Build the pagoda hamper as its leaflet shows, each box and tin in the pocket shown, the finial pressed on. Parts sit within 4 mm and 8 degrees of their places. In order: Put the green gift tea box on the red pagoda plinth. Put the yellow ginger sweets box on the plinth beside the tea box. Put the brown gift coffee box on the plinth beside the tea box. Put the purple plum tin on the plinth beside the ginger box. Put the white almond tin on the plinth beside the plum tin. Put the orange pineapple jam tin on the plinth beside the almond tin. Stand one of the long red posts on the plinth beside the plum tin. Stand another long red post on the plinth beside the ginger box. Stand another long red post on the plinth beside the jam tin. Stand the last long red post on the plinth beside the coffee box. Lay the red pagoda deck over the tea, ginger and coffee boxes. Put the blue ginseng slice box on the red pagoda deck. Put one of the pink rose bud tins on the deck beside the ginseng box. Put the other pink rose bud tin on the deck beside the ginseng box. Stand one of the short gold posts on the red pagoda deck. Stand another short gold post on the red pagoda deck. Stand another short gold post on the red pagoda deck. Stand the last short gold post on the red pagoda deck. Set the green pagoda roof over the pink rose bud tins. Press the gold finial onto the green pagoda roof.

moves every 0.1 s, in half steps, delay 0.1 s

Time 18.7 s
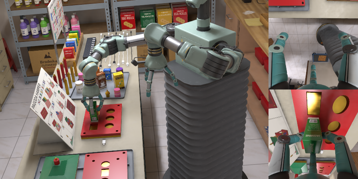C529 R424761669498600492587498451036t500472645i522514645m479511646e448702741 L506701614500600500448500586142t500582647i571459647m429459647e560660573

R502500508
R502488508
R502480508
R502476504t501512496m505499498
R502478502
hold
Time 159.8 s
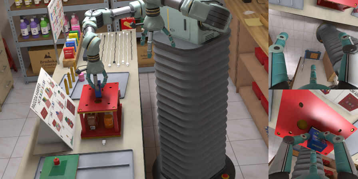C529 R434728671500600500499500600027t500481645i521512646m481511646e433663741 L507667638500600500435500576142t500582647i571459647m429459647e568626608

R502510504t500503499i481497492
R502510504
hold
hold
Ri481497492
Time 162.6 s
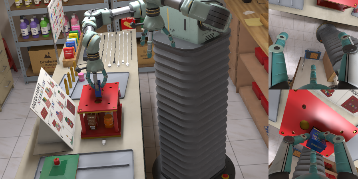C529 R433727670501600492499508600027t500481645i521512646m481511646e431664745 L507667638500600500435500576142t500582647i571459647m429459647e568626608

hold
R502498502
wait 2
R500500502
R500502502
R500506500
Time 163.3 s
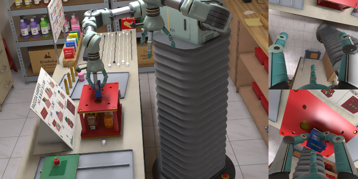C529 R433727669500600491499509600027t500481645i521512646m481511646e431664745 L507667638500600500435500576142t500582647i571459647m429459647e568626608

R502508502
R502510502
R502510502
hold
R502502502
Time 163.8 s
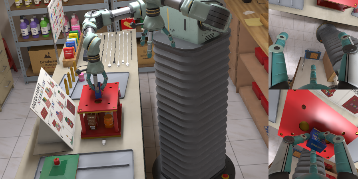C529 R433730669500600491499509600027t500481645i521512646m481511646e432666745 L507667638500600500435500576142t500582647i571459647m429459647e568626608

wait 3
Ri486496494m514496494
R502496502t500501500i495499499m505499499
R502494502t500499500i501500500m499500500
R502492502t500498500i502501500m498501500
R502492502t500496500i502502500m498502500
R502490502t500495500i503502500m497502500
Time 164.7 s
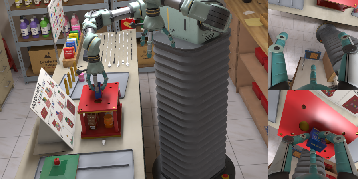C529 R433730669500600491499509600032t500479646i523513646m478512646e432666745 L507667638500600500435500576142t500582647i571459647m429459647e568626608

R502476504t500491501i506504500m494504500
R500456506t500492501i504503500m495503500
R497426514500502500500i502501500
R493406526500504500500t500497500
R484412553500512500500
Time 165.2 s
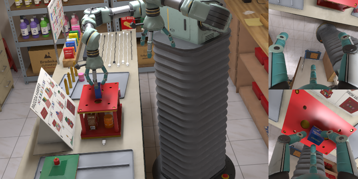C529 R433721670500600491499509600047t500469647i528516646m473516646e431661746 L507667638500600500435500576142t500582647i571459647m429459647e568626608

R476438581502520500500e485474567
R467478612502530498500
R460510630502536498500
R454532640502544498500
R455538642504548500500
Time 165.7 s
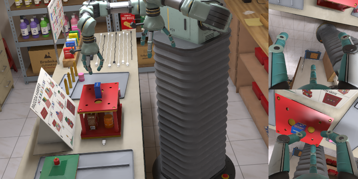C529 R426713692499600492519508598048t500468646i528516646m472516646e428656764 L507667638500600500435500576142t500582647i571459647m429459647e568626608

R456536640504552500500
R458538638504554498500
R458536638504558498500
R456538638504560498500
R456536638504562498500
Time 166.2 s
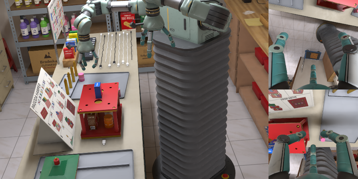C529 R415722724497600495558505581048t500468646i528516646m472516646e430662793 L507667638500600500435500576142t500582647i571459647m429459647e568626608

R456538638504560498500
R456538640504560498500
R456536638502560498500
R456536638502558498500
R456536638502556498500
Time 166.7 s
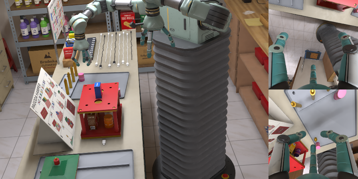C529 R405731755498600498589502545048t500468646i528516646m472516646e439665816 L507667638500600500435500576142t500582647i571459647m429459647e568626608

R458538638502552498500
R458540636502548498500
R460554628502542500500
R465572616502538500500
R474592587500528500500
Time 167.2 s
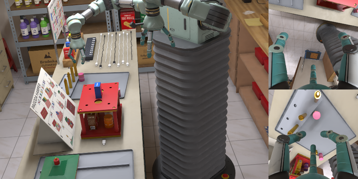C529 R395742786500600500600500508048t500468646i528516646m472516646e447665829 L507667638500600500435500576142t500582647i571459647m429459647e568626608

R483600559500518500500
R493588528500508500500
R499566512
R502534504
R504512500500500502500
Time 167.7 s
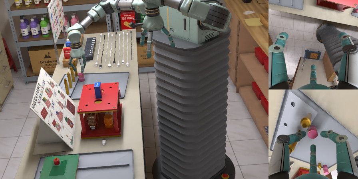C529 R391762797501600500600499497048t500468646i528516646m472516646e446671828 L507667638500600500435500576142t500582647i571459647m429459647e568626608

hold
hold
hold
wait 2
R504496498
R504496496
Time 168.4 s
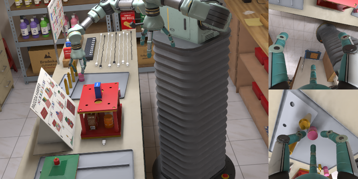C529 R391763797500600500600500497048t500468646i528516646m472516646e446671827 L507667638500600500435500576142t500582647i571459647m429459647e568626608

hold
hold
hold
R502512498t500501500i499500500m501500500
R502528496t500503499i496498499m505498499
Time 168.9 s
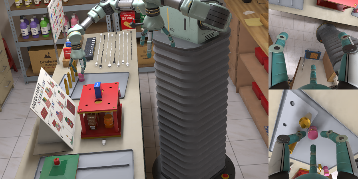C529 R391763796500600500600500497048t500468646i528516646m472516646e446671827 L507667638500600500435500576142t500582647i571459647m429459647e568626608

R502542496t500501500i499500500m501500500
R502540498t500504499i495497499m505497498
R502534498t500499501i501501501m498501501e491514480
R502524500i502501501m498501501e493510484
R502512500e491508486
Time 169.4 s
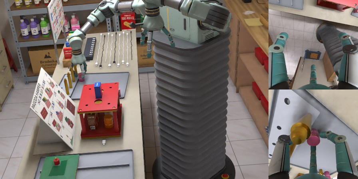C529 R391772795500600500600500497042t500471646i525515646m475515646e445675824 L507667638500600500435500576142t500582647i571459647m429459647e568626608

hold
hold
hold
R504496500
Rt500505500i496498500m504497500
Ri496497500
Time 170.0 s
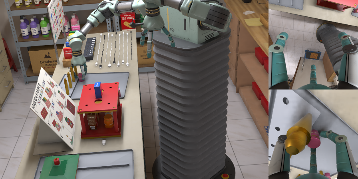C529 R391773796500600500600500497045t500469647i527516647m474516647e444676823 L507667638500600500435500576142t500582647i571459647m429459647e568626608

Rt500506500i496497500m505497500
Rt500505500i496497500m505497500
Rt500505500i495498500m505497500
Rt500501500i499500500m502499500
Rt500505498i494497497m506497497
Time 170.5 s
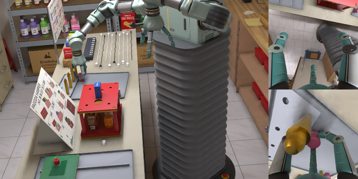C529 R391773796500600500600500497033t500476647i522513647m479512647e444676823 L507667638500600500435500576142t500582647i571459647m429459647e568626608

Rt500509496i489493495m511494495
R504494500t500512495i485491493m514492493
R504478500
R502456500
R502424498i487492494
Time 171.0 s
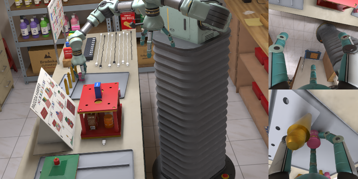C529 R391772796500600500600500497030t500477647i521512646m480511646e444675824 L507667638500600500435500576142t500582647i571459647m429459647e568626608

R504398496
R509376484500498500500
R517366467500496500500
R525374439500492500500
R536394416500488500500
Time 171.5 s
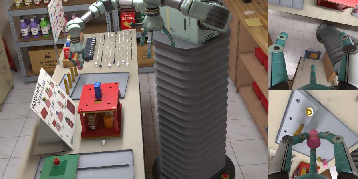C529 R393747792500600500600500499030t500478647i521512646m480511646e448667830 L507667638500600500435500576142t500582647i571459647m429459647e568626608

R545424390500484500500
R552446371500482498500
R556464359500482498500
R557474357500480498500e450506424
R559478357500478500500e448502412
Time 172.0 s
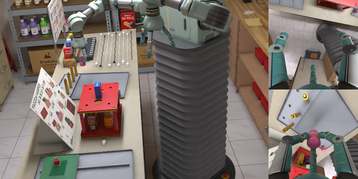C529 R403733765500600500599500511030t500478647i521512646m480511646e444665825 L507667638500600500435500576142t500582647i571459647m429459647e568626608

R559478357500478500500
R559480357500478500500
R559480357500478500500
R557478357500476500500
R559478357498478500500
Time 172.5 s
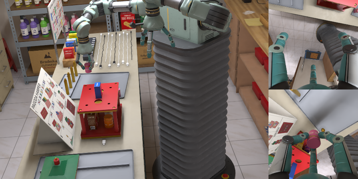C529 R415729733500600500596500528030t500478647i521512646m480511646e433666804 L507667638500600500435500576142t500582647i571459647m429459647e568626608

R559480357498480500500
R560480359498482500500
R558478361500482500500
R554480369500484500500
R547488390500488500500
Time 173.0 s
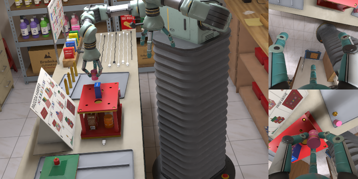C529 R428725700500600500590500543030t500478647i521512646m480511646e427666774 L507667638500600500435500576142t500582647i571459647m429459647e568626608

R536498416
R522518451498496500500
R511532477
R504532496
R502522502
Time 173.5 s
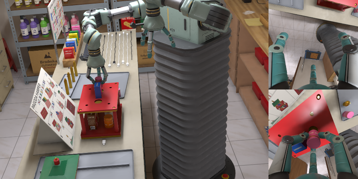C529 R434728685500600500588500547030t500478647i521512646m480511646e429667756 L508667638500600500435500576142t500582647i571459647m429459647e568626608

R502512502
R502508502
R502504502
hold
hold
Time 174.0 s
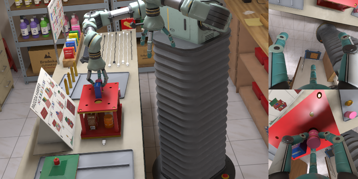C529 R434731685500600500588500547030t500478647i521512646m480511646e429670756 L507667638500600500435500576142t500582647i571459647m429459647e568626608

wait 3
R502498504
hold
R502498504
Ri487491494
hold
hold
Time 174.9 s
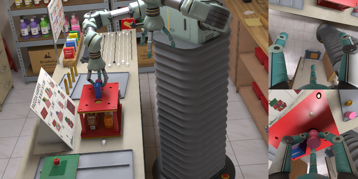C529 R434731686500600500588500547030t500477647i521512646m480511646e429670756 L507667638500600500435500576142t500582647i571459647m429459647e568626608

R500500502
R498504500
R498508500
R500508500
R502510500
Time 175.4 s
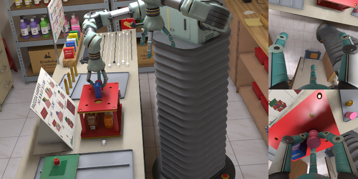C529 R433733685500600500588500547030t500477647i521512646m480511646e429670756 L507667638500600500435500576142t500582647i571459647m429459647e568626608

R502510502
R502512502
R502510502
R502508502
R502502502
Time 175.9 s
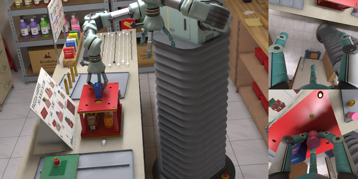C529 R433736685500600500588500547030t500477647i521512646m480511646e429672756 L507667638500600500435500576142t500582647i571459647m429459647e568626608

hold
hold
R502498502502500500500t500506498i493496497m507496497
Rt500501500i499500500m501500500
R502496502t500498500i501501500m499501500
R502494502t500497500i502501500m498501500
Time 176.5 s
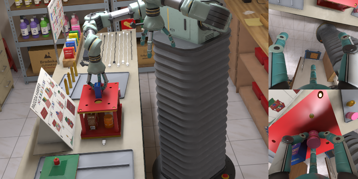C529 R433736685500600500588500547032t500477647i522513647m479512647e429672756 L507667638500600500435500576142t500582647i571459647m429459647e568626608

Rt500496500i503501500m497502500
R502490502t500494500i505503500m495503500
R502474502i503502500
R502454504
R507434512498498502500
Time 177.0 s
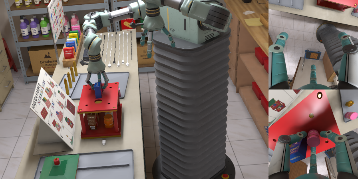C529 R433733686500600500588500547045t500470647i527515647m474515647e429671756 L507667638500600500435500576142t500582647i571459647m429459647e568626608

R511428528500496500500
R520452553500488500500
R530490581500478500500
R539532606500464500500
R544558620500454500500
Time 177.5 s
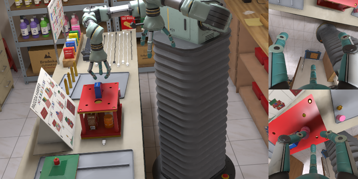C529 R437724696499600500583501555045t500469647i527515647m474515647e428664764 L508667638500600500435500576142t500582647i571459647m429459647e568626608

R546572628502446498500
R548576630502444498500
R546580628502444500500
R546586620500448500500
R539598598500458500500
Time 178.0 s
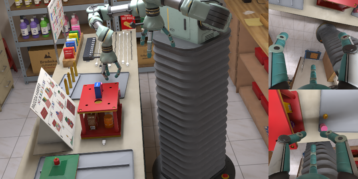C529 R447741724499600500553500584045t500469647i527515647m474515647e429671789 L507667638500600500435500576142t500582647i571459647m429459647e568626608

R529604571500470498500
R518592539502482500500
R507570518
R502538504
hold
